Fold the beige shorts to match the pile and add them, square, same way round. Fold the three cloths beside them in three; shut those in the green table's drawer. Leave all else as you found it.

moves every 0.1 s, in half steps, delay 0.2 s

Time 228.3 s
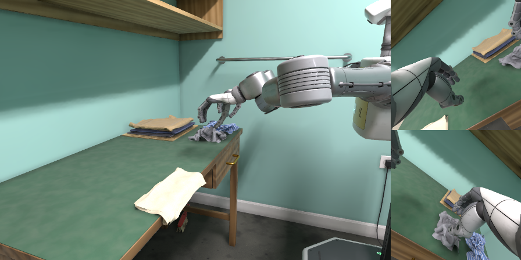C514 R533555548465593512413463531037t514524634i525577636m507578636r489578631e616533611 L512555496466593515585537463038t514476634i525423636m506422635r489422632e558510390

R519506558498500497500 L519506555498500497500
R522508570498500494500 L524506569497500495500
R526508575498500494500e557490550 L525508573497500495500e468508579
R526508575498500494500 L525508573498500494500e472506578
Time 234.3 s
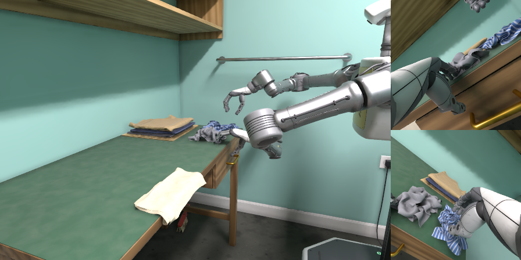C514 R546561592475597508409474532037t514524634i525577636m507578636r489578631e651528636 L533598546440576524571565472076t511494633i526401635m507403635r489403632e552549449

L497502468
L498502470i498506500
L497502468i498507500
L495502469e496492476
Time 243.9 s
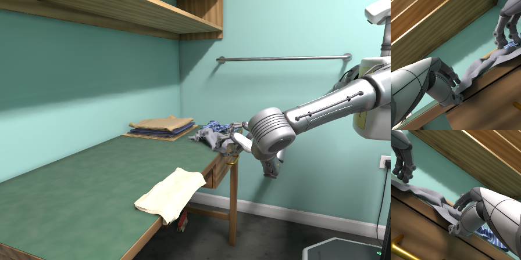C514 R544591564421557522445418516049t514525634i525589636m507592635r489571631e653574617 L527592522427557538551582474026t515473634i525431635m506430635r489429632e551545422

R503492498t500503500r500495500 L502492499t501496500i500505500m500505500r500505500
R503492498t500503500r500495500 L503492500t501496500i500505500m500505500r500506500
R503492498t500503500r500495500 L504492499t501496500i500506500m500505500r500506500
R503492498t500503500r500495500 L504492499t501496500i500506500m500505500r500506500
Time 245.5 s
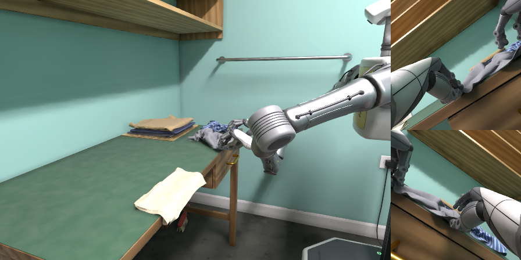C514 R545588564421557522445418516035t517539634i525589636m507592635r489551632e653573618 L527588522427557538551582474000t517461633i527451634m505449634r489449632e551543421

Rt501503500 Lt503473488i494518492m500507497
Rt501503500 Lt503472487i494520490m500508496
Rt500503500 Lt503471487
Rt500503500 Lt504469485m498509495
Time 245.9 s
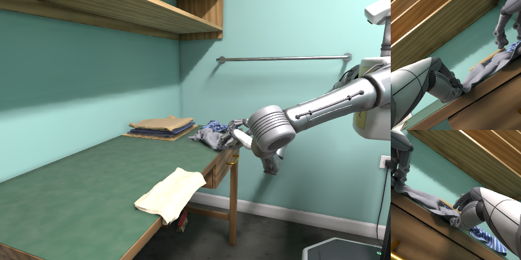C514 R545588564421557522445418516031t517543634i525589636m507592635r489551632e653574618 L527588522427557538551582474000t517459633i525447635m507450634r489449632e551543421

Rt500503500 Lt504468485i493520490
Rt501503500 Lt504467484i493521489
Rt501504500 Lt504467484
Rt501508497i499494500m500497500r499520501 Lt504466483i492523489
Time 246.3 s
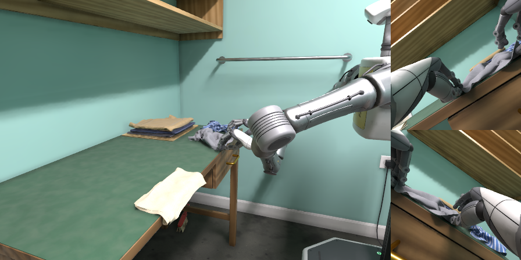C514 R545588564421557522445418516028t518546634i525589636m507592635r489551632e653574618 L527588522427557538551582474000t517458633i526447635m504453633r489450631e551543421

Rt503524489i499484498m500491499r500533500 Lt504466482i492524488m502507496
Rt500500501i500498500m500497500r500501500 Lt504465481i492524487
Ri501500500m500496500r500492499 Lt505463480i492524487m501507495
Ri500500501m500496500r500492499 Lt505462479m501508495r500499500
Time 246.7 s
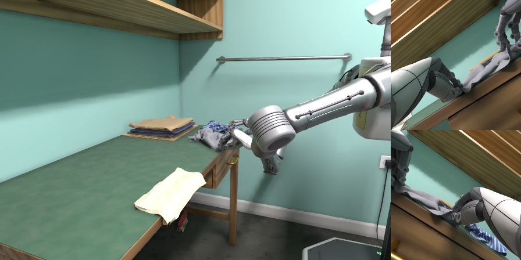C514 R545588564421557522445418516004t521562629i524579635m507586635r488575632e653574618 L527588522427557538551582474000t517458633i526447635m504453633r489450631e551543421

Rt499496501i500495500m500495500r500500499 Lt505462478i491526486m500509494
Ri500495500m500495500r500497500 Lt505461478
Ri500495500m500495500r500494500 Lt505461478
Ri500495500m500495500r500494499 Lt505461478
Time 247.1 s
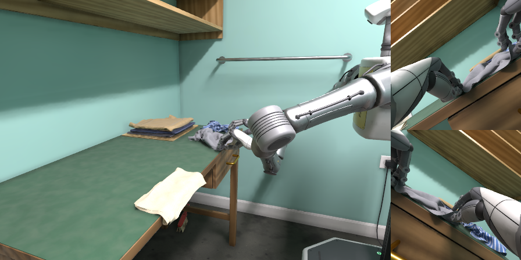C514 R545588564421557522445418516013t518550635i525578635m507582635r488564632e653574618 L527588522427557538551582474000t517457633i526446636m506452634r489449631e551543421

Ri500495500m500495500r500494499 Lt505461478
Ri500495500m500496500r500494500 Lt505461478
Ri500495500m500495500 Lt505461478
Ri500495500m500495500r500496500 Lt505461478
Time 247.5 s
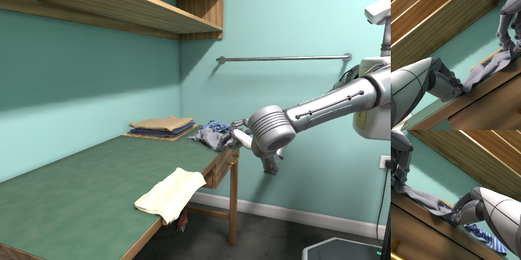C514 R545588564421557522445418516008t518550635i525572635m507575635r488556631e653574618 L527588522427557538551582474000t517457633i526446636m506452634r489449631e551543421

Ri500495500m500495500 Lt505461478
Ri500495500m500495500 Lt505461478
Ri500495500m500495500 Lt505461478
Ri500494500m500495500 Lt505461478
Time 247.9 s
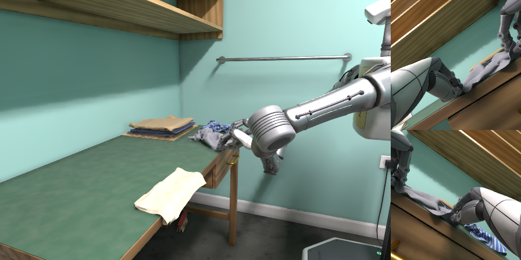C514 R545588564421557522445418516002t518550635i525566636m507569635r488551631e653574618 L527588522427557538551582474000t517457633i526446636m506452634r489449631e551543421

Ri500494500m500495500 Lt505461478
Ri500493499m500495500 Lt505461478
Ri500492499m500495500 Lt505461478
Ri499491499m500495500 Lt505461478
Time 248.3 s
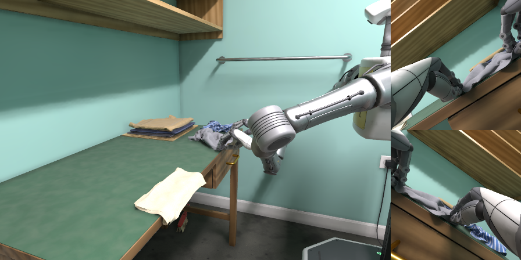C514 R545588564421557522445418516000t518548635i525562637m507564635r488551631e653574618 L527588522427557538551582474000t517457633i526446636m506452634r489449631e551543421

Rt500502499i499491498m500494499 Lt505461478
Ri499496499m500494500 Lt505461478
Rm500494500 Lt505461478
Rm500493499 Lt505461478
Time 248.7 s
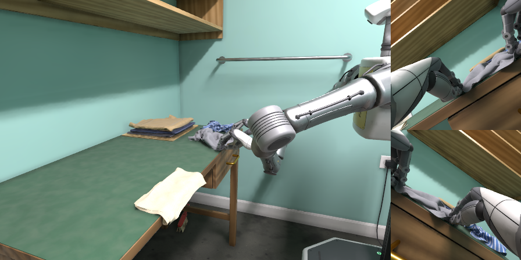C514 R545588564421557522445418516000t517544636i526557637m507559636r488551631e653574618 L527588522427557538551582474000t517457633i526446636m506452634r489449631e551543421

Rt502516495i497490497m499495497 Lt505461478
Rt504533486i495481492m499491494 Lt505461478
Rt507547475i493473487m499487492 Lt505461478
Rt507548472i493471485m499486492 Lt505461478
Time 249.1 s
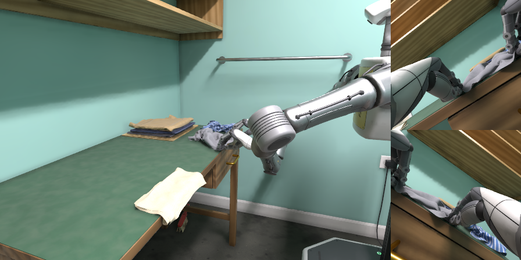C514 R545588564421557522445418516000t517544636i525557637m506556636r488551631e653574618 L527588522427557538551582474000t517457633i526446636m506452634r489449631e551543421

Rt507546472 Lt505461478
Rt507546473 Lt505461478
Rt506545473 Lt505461478
Rt506545474 Lt505461478
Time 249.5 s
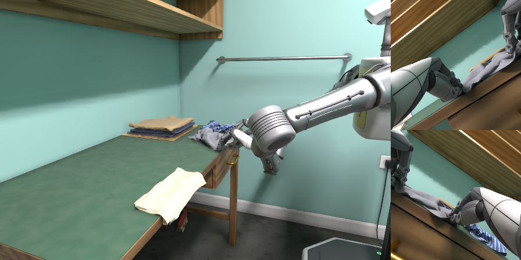C514 R545588564421557522445418516000t518548635i526557637m507555635r488551631e653574618 L527588522427557538551582474000t517457633i526446636m506452634r489449631e551543421

Rt506545474 Lt505461478
Rt506545474 Lt505461478
Rt506545473 Lt505461478
R500494500t506545473 L502494499499500498500t505461478
R498484501499500496500t506545473e490484507 L500484500498500497500t505461478e493480500
R496472501499500491500t506545473 L496472501495500493500t505461478
R492458503496500488500t506545473 L493460500495500489500t505461478
R491452504495500486500t506545473 L492452499492500486500t505461478
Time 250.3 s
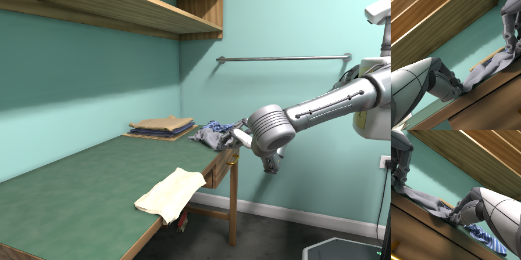C514 R545587564422558521444419516000t518548635i527557637m507555635r488551631e653573618 L526587522428558537552581473000t517457633i526446636m506452634r489449631e550542421

R488448504497500485500t506545473e475462513 L490448500492500486500t505461478e489448488
R488450504497500485500t506545473e472460512 L490450500492500486500t505461478e491446491
R486450505495502486500t506545473e471460511 L488450501494498487500t505461478e491448491
R486450505495502486500t506544473 L487450499494498487500t505461478e495452493
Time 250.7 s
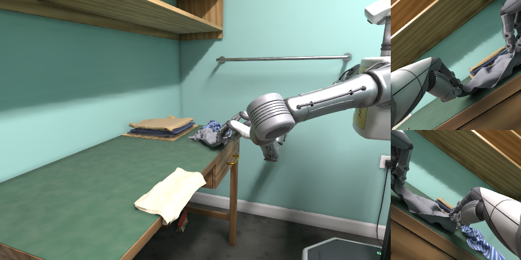C514 R543578565428566520436425518000t518549635i527557637m507555635r488551631e649567620 L525579522433566534559575470000t517457633i526446636m506452634r489449631e549533419

R486450505495502486500t506544473 L486450498494498487500t505461478e497452492
R486450505497502485500t506544473 L483450497494498487500t505461478e499450491
R485450506496502488500t506544474 L483450497494498487500t505461478e499452491
R483452504496502488500t506544474 L482450498495498489500t505461478e499452491
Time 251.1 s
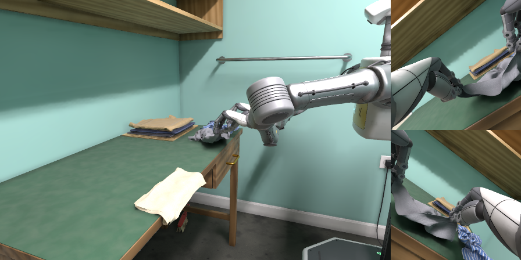C514 R540569566435574518429432521000t518549635i527558637m507555636r488551631e643558622 L522569522439574530566568467000t517457633i526446636m506452634r489449631e548523417

R485454506495502486500t506544473 L482454498494498487500t505461478e501454492
R483452504496502488500t506544473 L482452498495500489500t505461478e503450490
R485460506498502490500t506544473 L485460496495500489500t505461478
R486466505498500490500t506544474 L485466496494498492500t505461478
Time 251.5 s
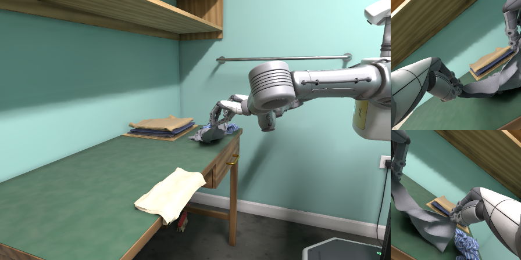C514 R536560567442580517423440523000t518549635i527558637m507555636r488551631e637550623 L518560521446580526572560465000t517457633i526446636m506452634r489449631e548512415

R488472504497500492500t506544474 L487472499495498493500t505461478
R494480502499500496500t506544474 L492482499t505461478
Rt506544474 L496488498500500497500t505461478
Rt506544474 Lt505461478
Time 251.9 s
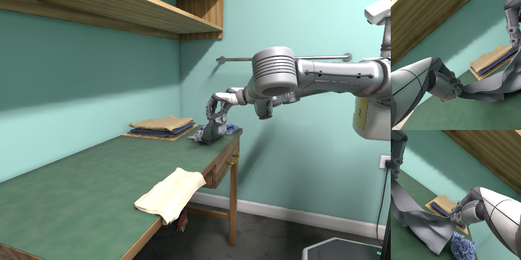C514 R533553568449584515419446525000t518549635i527558637m507555636r488551631e633543623 L515554521451584523576554464000t517457633i526446636m506452634r489449631e549505414

Rt506544474 L502498499500500500500t505461478
Rt506544474 Lt505461478
Rt506544474 Lt505461478
Rt506544474 Lt505461478
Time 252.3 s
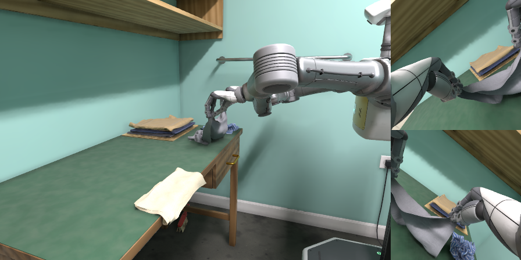C514 R533552568449585516419447525000t518549635i527558637m507555636r488551631e632542623 L514552520452585523577553464000t517457633i526446636m506452634r489449631e549504413

R501498502t506544474 Lt505461478
Rt506544474 Lt505461478
Rt506544474 Lt505461478
Rt506544474 Lt505461478
Rt506544474 Lt505461478
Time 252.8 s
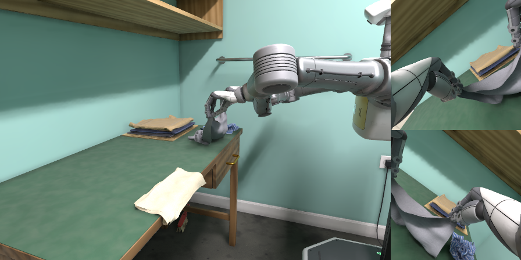C514 R533552568449585516419447525000t518549635i527558637m507555636r488551631e632542623 L514552521452585523577553464000t517457633i526446636m506452634r489449631e549504413

Rt506544474 Lt505461478
R498488501499502498500t506544474 L499486498t505461478
R494474502498502497500t506544474 L493472497499500498500t505461478
R488454501499500496500t506544474 L485454496498498497500t505461478e505464497
R483442500498500494500t506543474 L480442497498498494500t505461478e508454497
R480434499498502494500t506543474 L478434493498500494500t505461478e511450492
R480436497498502494500t506543474 L478434489497500495500t505461478
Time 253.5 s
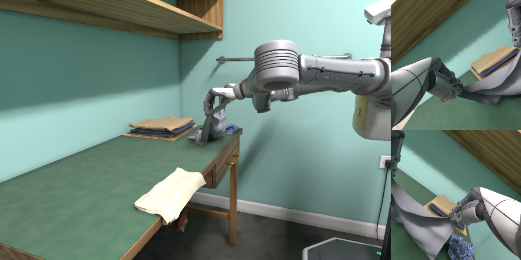C514 R531548569451586515418449526000t518549635i527558637m507555636r488551631e630539623 L512548520453585522577552464000t517457633i526446636m506452634r489449631e550500412

R479434495498500494500t506543474 L476434487497498495500t505461478
R478434493498500494500t506543474e470452485 L475434486498498494500t505461478
R478436493498502494500t506543474e472450485 L475436486497500492500t505461478
R479436491498502494500t506543474i491470485e468450479 L476436483495500493500t505461478
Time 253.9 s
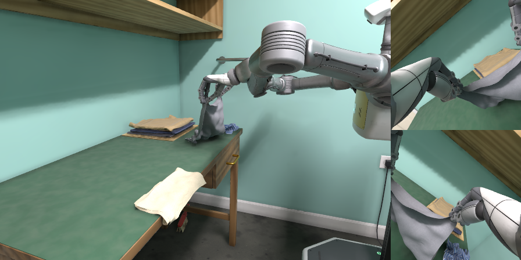C514 R527535568455588514416453527000t518550635i527558637m507555636r488551631e625530620 L507535518456588520580548463000t517457633i526446636m506452634r489449631e552491410

R479436488498500494500t506543474e468456476 L476434483497498495500t505461478
R479436488498500494500t506543474e470458475 L476436480498498497500t505461478
R478438489t506543474e473458475 L476436480499498496500t505461478
R477440485498502497500t506543474e472458474 L476438480498500497500t505461478
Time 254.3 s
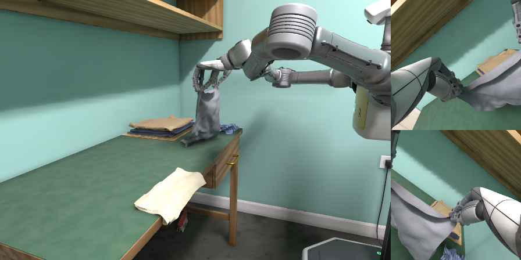C514 R522523566459590513414457528000t518550635i527558637m507555636r488551631e619519616 L502523515461590518582543463000t517457633i526446636m506452634r489449631e556482407

R477438482498502497500t506543474 L475438478498500497500t505461478
R477438482t506543474 L474440477498498497500t505461478
R475440478499500498500t506543474 L476440476498498497500t505461478
R477442477499500496500t506543474 L476440476498498497500t505461478
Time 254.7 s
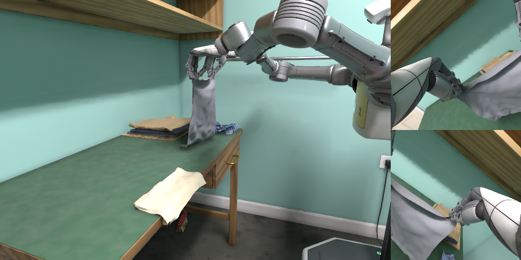C514 R517510563463592512413461529000t518550635i527558637m507555636r488551631e613510611 L497510511463592516584540462000t517457633i526446636m506452634r489449631e559476405

R475444471499502496500t506543474 L475444471t505461478
R476446466498502497500t506543474 L475448464498498497500t505461478e514480495
R476456458t506543474 L473456455t505461478e515482490
R477466453499500498500t506543474 L474464450498500497500t505461478
